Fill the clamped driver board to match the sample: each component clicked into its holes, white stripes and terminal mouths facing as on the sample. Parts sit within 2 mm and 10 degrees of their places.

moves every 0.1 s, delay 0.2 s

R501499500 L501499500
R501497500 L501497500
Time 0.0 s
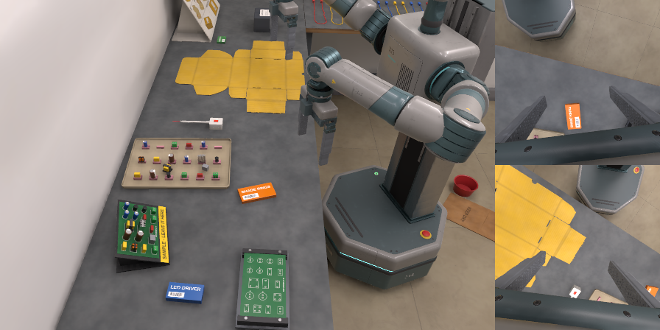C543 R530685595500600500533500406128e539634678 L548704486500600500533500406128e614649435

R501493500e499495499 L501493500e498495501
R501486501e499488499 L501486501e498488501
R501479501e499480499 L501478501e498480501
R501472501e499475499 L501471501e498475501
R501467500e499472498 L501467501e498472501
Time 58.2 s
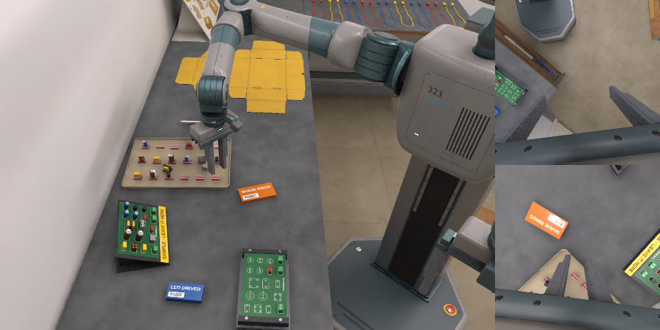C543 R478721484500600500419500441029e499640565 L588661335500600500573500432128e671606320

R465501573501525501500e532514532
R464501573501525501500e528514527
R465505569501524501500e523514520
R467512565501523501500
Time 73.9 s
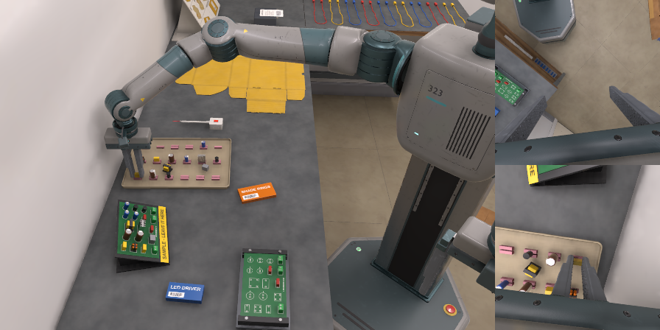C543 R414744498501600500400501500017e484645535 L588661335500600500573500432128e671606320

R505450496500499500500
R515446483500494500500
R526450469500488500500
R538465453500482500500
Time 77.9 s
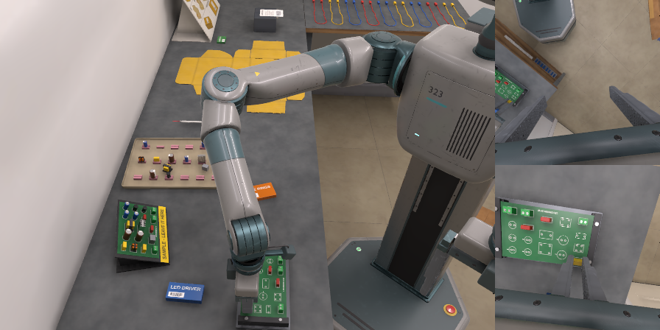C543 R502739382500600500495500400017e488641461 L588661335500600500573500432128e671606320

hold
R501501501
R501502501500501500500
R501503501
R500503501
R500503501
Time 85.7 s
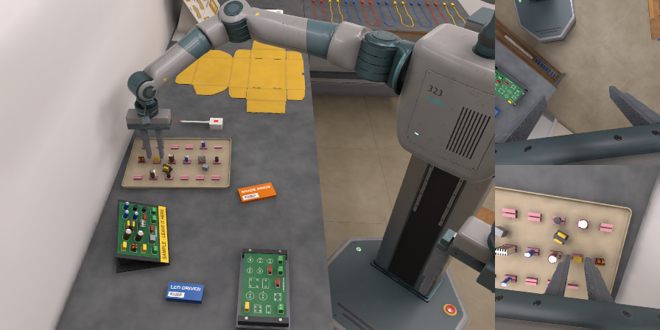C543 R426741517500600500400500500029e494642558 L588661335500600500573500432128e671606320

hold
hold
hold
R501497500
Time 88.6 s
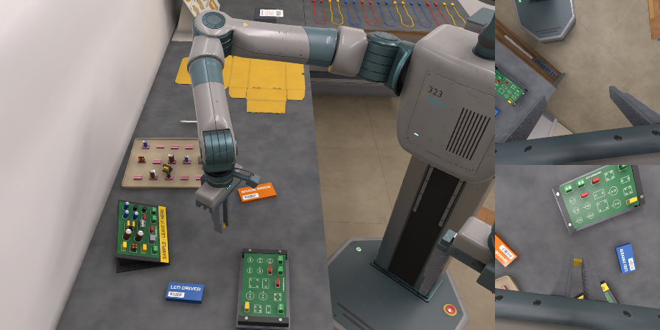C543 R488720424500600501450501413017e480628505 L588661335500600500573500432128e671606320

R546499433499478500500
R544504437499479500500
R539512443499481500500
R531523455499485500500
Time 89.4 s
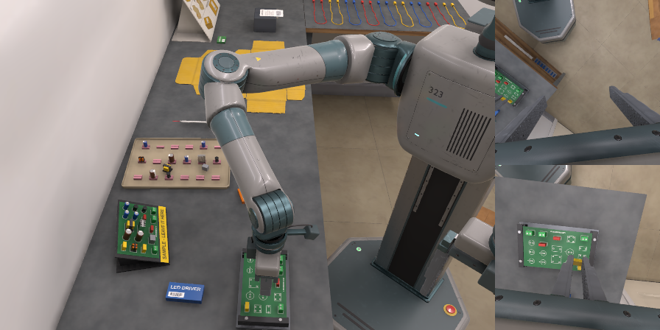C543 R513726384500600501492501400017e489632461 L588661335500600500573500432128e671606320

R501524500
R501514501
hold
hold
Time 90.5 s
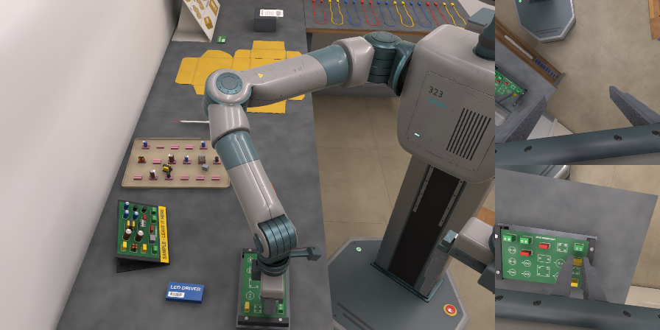C543 R515739382500600500495500400017e490640457 L588661335500600500573500432128e671606320

hold
R501500501500499500500
R501501500
R501503500
R501504501
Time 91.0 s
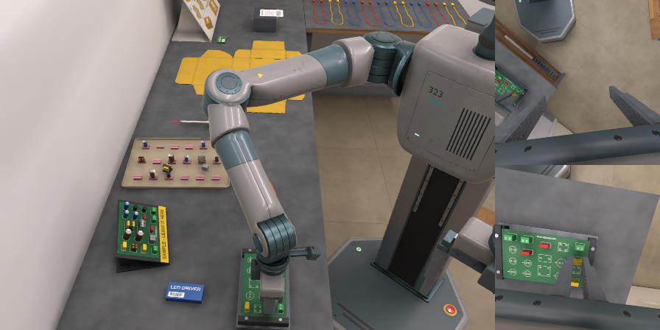C543 R515739382500600500495500400017e490640457 L588661335500600500573500432128e671606320

hold
hold
hold
R500502501
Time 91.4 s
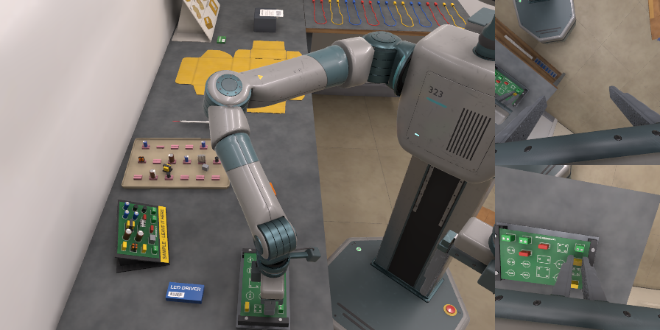C543 R515741382500600500496500400017e490641457 L588661335500600500573500432128e671606320

R500505501
R500508501
R500510501
hold
R500508501
R500504501
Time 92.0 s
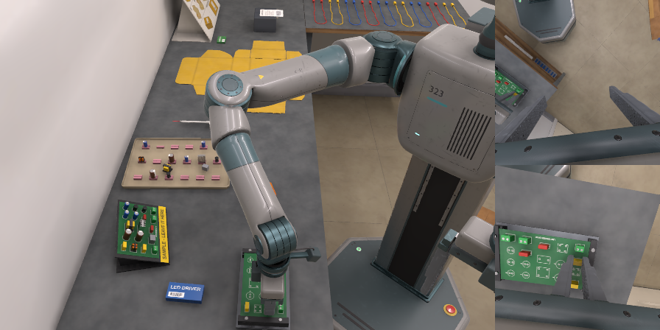C543 R515741382499600500496500400017e490641457 L589661335500600500573500432128e671606320

R500499501
R500498501
hold
hold
hold
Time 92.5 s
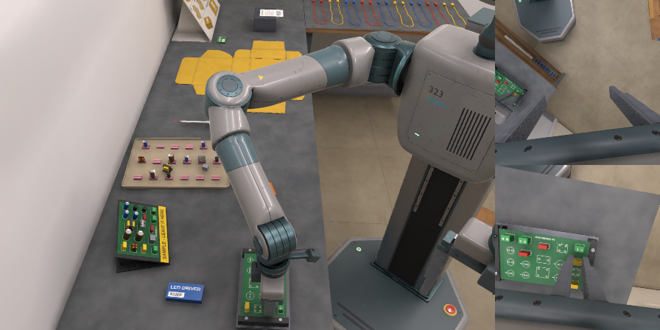C543 R515741382500600500496500400017e490641457 L588662335500600500573500432128e671606320

hold
hold
R500498501500500500510
R500498501500500500506
hold
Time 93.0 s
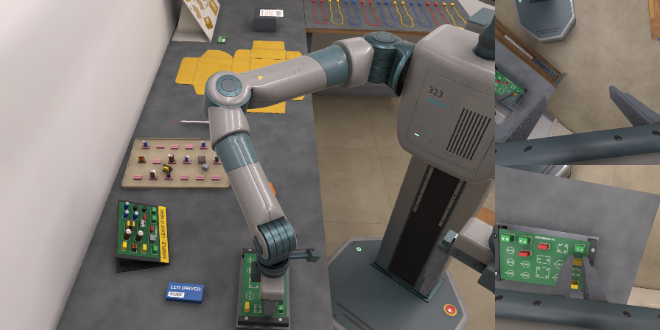C543 R515741382500600500496500400017e490641457 L588661335500600500573500432128e671606320

hold
R501494501
R501486501
R501474501
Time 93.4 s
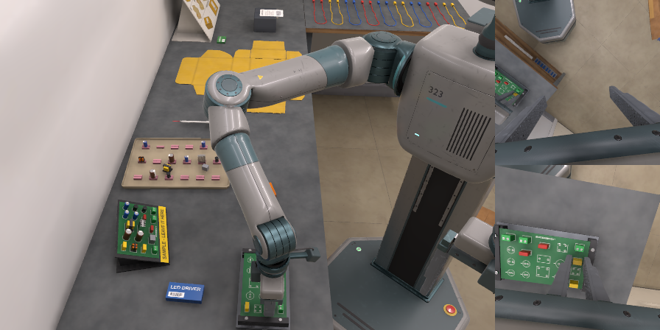C543 R515741382500600500496500400023e490641457 L588661335500600500573500432128e671606320

R500463502
R498454509500502500500e496472512
R494449522500507500500e492468524
R489456540500513500500e486470542
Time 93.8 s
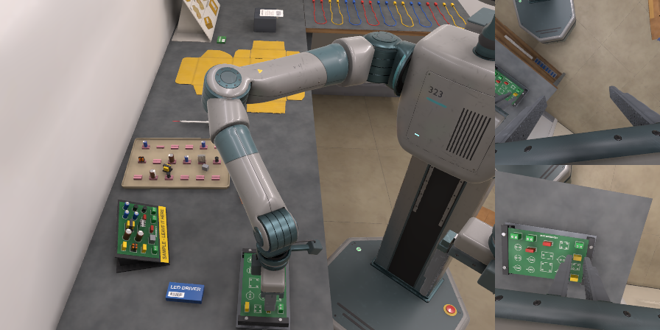C543 R515732382500600500496500400023e490637458 L588661335500600500573500432128e671606320

R484472558500519499500e482481556
R480488571500522499500
R478498577500524499500
R478501578501525500500
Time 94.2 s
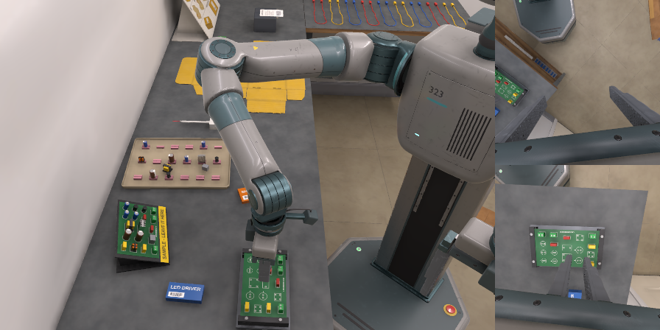C543 R511719395500600500481500402023e486627470 L588661335500600500573500432128e671606320

R479502578501525500500
R479501578501525500500e496503577
R479501578501525500500e500505581
R479501578501525499500e506506581
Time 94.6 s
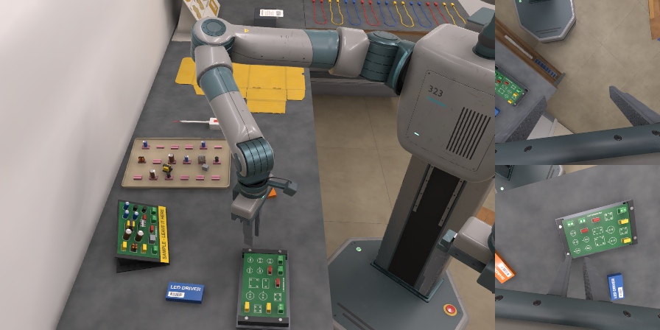C543 R505720417500600499458499409023e481627495 L588661335500600500573500432128e671606320

R479501578501525499500
R479502578501525500500
R479502578501525500500
R479502577501525500500
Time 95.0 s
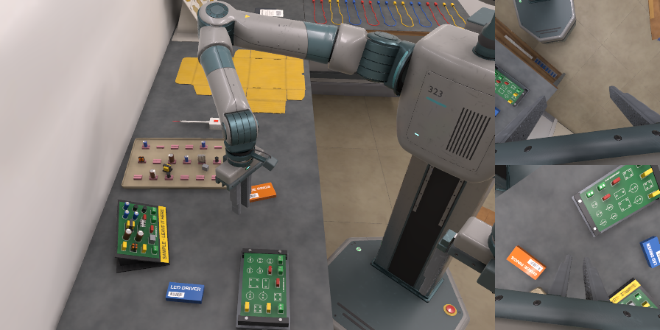C543 R497720446500600499431500428023e482629524 L588661335500600500573500432128e671606320

R479501577501525500500
R480501577501525500500
R480501577501525500500
R479501577501525500500
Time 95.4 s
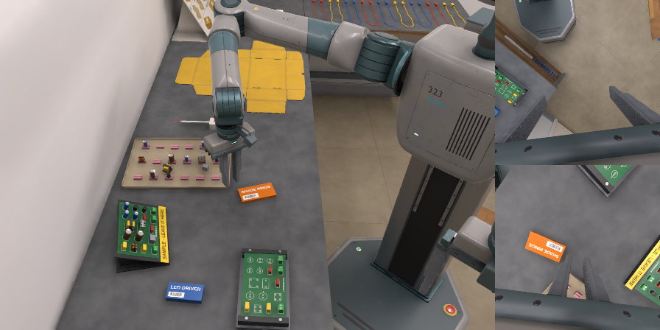C543 R489721471500600499413500450023e491636552 L588661335500600500573500432128e671606320

R479501577501525501500
R480505574501524501500e548523551
R481512570501522501500e544521542
R485523558501519500500e535517531
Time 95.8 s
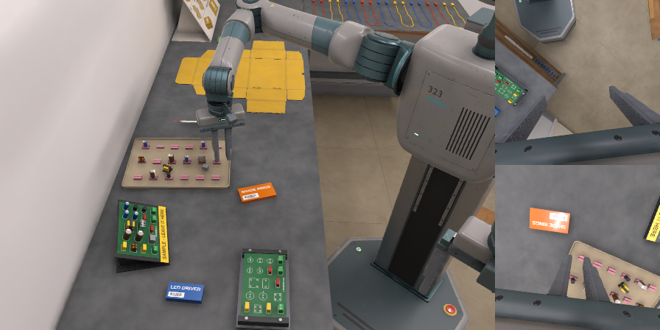C543 R482722496500600499403500477023e506644575 L588661335500600500573500432128e671606320

R489534543501514500500e522511518
R494539527501509500500
R497535514
R499526506
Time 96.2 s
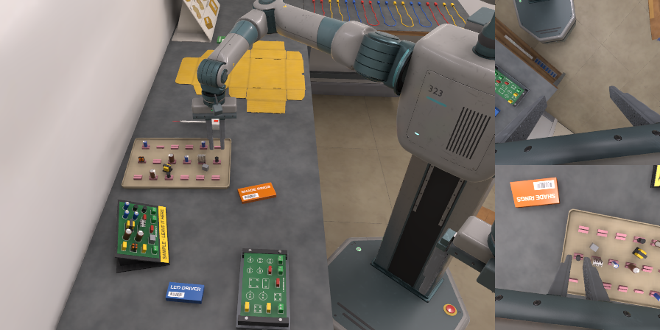C543 R478728514501600499400501496023e520650587 L588661335500600500573500432128e671606320

hold
hold
R502500500
hold
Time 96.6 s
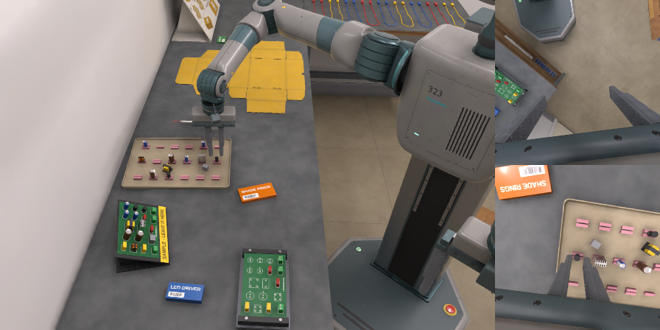C543 R476738517501600500400501500023e520650587 L588661335500600500573500432128e671606320

hold
hold
hold
R502499499
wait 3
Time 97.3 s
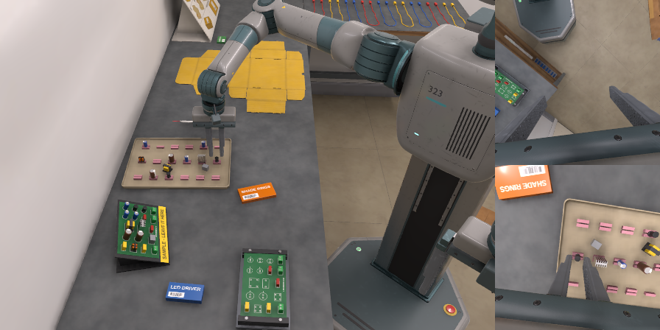C543 R477738517500600500400500500023e520650587 L588661335500600500573500432128e671606320

R501505500
R501511500
R501515500500501501500
R501514500e494493496
R501510500
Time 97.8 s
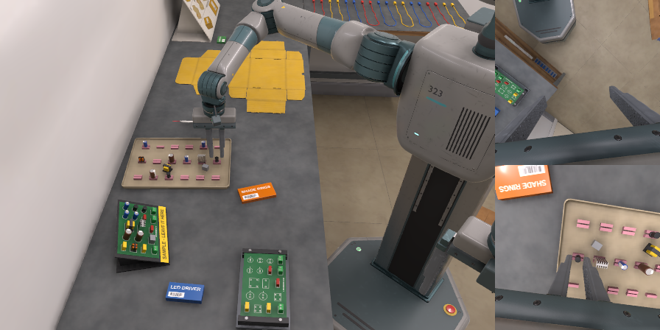C543 R477740517501600500400501500023e519650587 L588661335500600500573500432128e671606320

R502505500500500500477
hold
hold
hold
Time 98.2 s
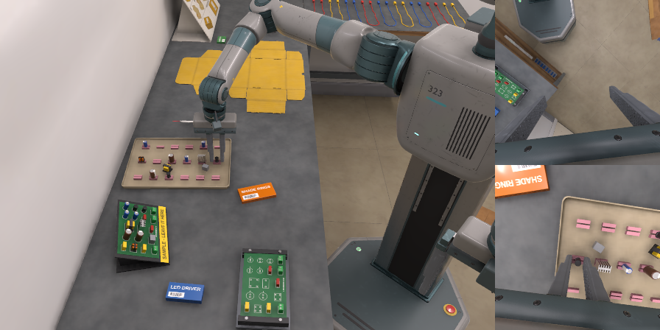C543 R477744517500600500400500500016e518648586 L588661335500600500573500432128e671606320

R501497500
R501488500
R501477500
R501462499
R503451495500498500500
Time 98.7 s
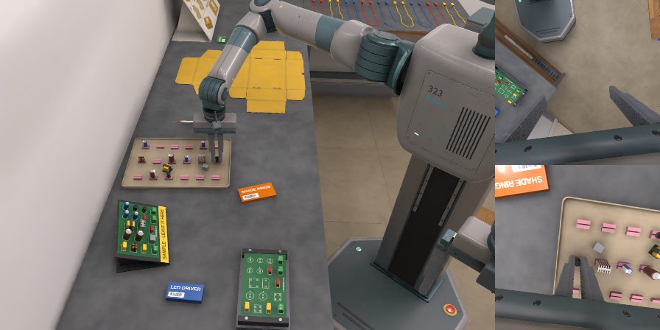C543 R477744517500600500400500500012e518648586 L588661335500600500573500432128e671606320

R508446480500491500500
R514450463500483500500
R520465444500475500500
R524480432501470500500
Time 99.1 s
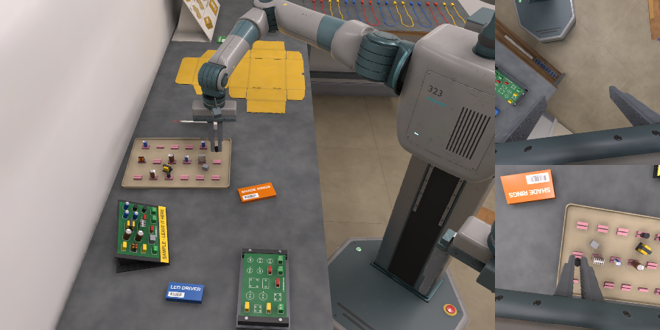C543 R477732516500600500400500499012e520648588 L588661335500600500573500432128e671606320

R527492426500468499500
R529496424500467499500
R529497424499467499500e451480433 Le498500500
R529497423499466500500
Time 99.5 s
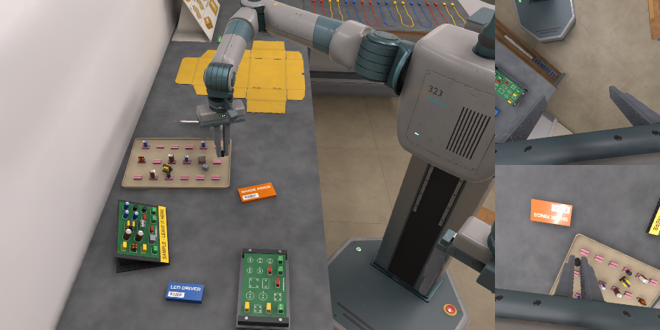C543 R484721495499600500405500468012e507643576 L588661335500600500573500432128e671606320

R528497424499466500500
R528497424499466500500
R528497424499467500500e468483415
R528497423499467500500e474484411
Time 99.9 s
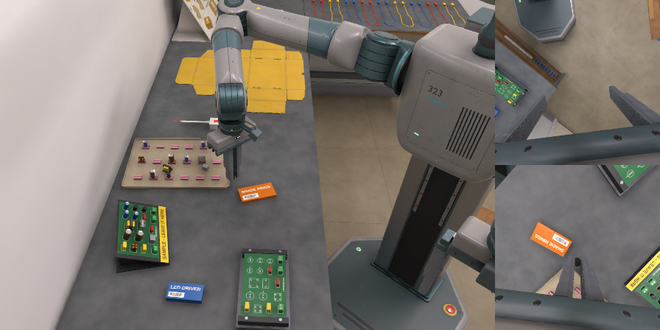C543 R492721470500600500424500434012e492637553 L588661335500600500573500432128e671606320

R528497424499467500500e481486409
R528499425500467500500e486490412
R526503429499469500500e493497415
R524511436499472500500e497502424
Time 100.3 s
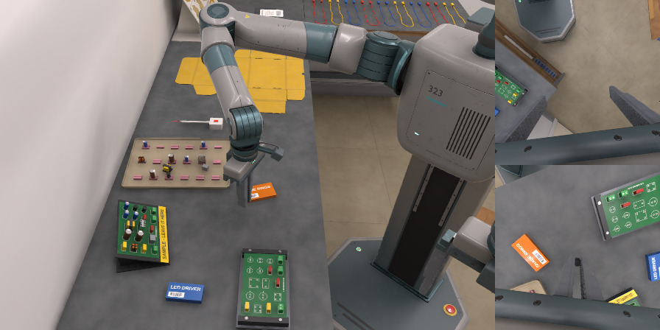C543 R501720445500600500454500411012e482631525 L588661335500600500573500432128e671606320

R519523449499478500500
R514532463499484500500
R509536478499490500500
R504536489
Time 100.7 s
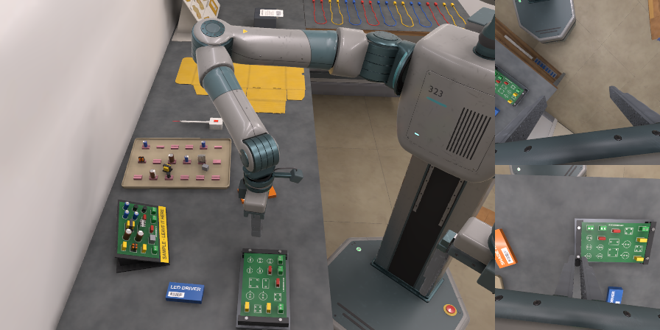C543 R509723423500600501486501401012e480631499 L588661335500600500573500432128e671606320

R502530496
R501524500499499500500
R501514501
hold
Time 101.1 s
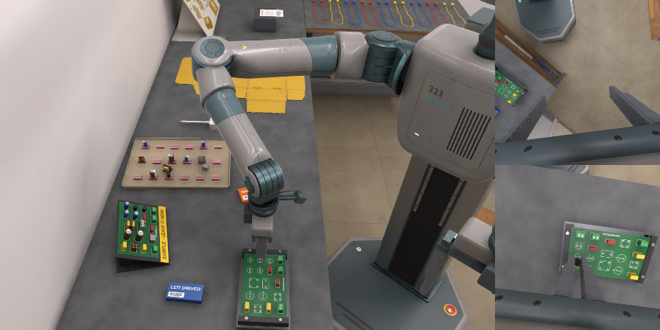C543 R511735417500600500495500400012e480638490 L588661335500600500573500432128e671606320

hold
hold
hold
hold
R500499501
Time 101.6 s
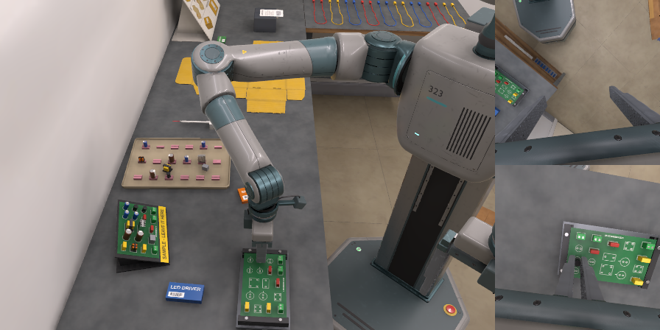C543 R511739417500600500495500400012e480640490 L588661335500600500573500432128e671606320

hold
hold
R499500501
R499502501
R499503501501500500500
R500504501
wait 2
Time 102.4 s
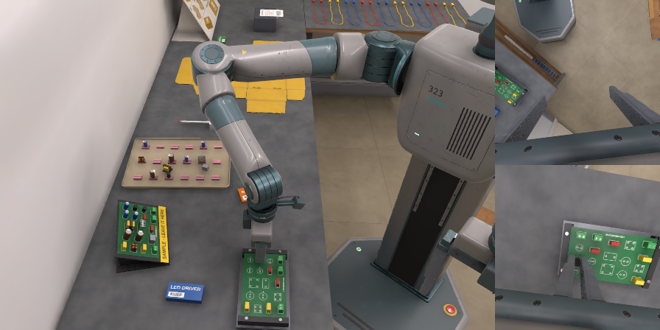C543 R511739417500600500495500400012e480641490 L588661335500600500573500432128e671606320

R501501501
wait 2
R501499501
R501497501
hold
R501498500
R501501500
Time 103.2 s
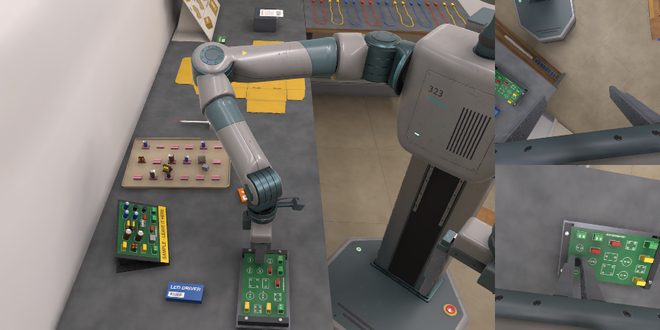C543 R510740417500600501495501400012e480641490 L588661335500600500573500432128e671606320

R501503500
hold
hold
hold
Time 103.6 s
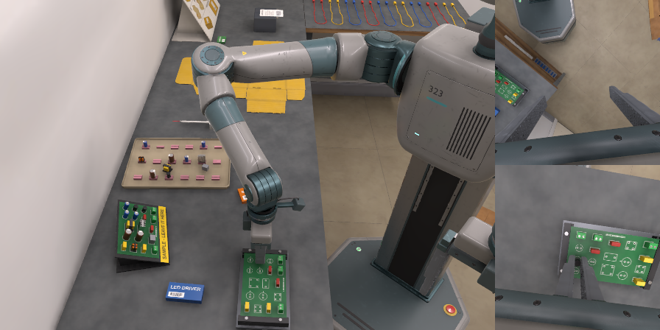C543 R511740417500600500495500400012e480641490 L588661335500600500573500432128e671606320

hold
R501502501e500500498
R501505501e500501498
R501507501e501504495
R500509501e501506495
Re500505498
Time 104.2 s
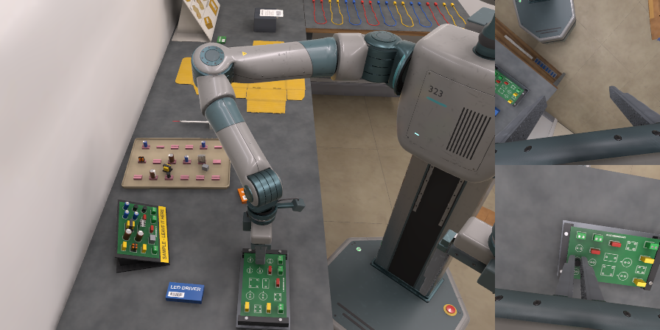C543 R511741417500600500495500400012e480641490 L588661335500600500573500432128e671606320

hold
R500503501
R500498502
R500497502
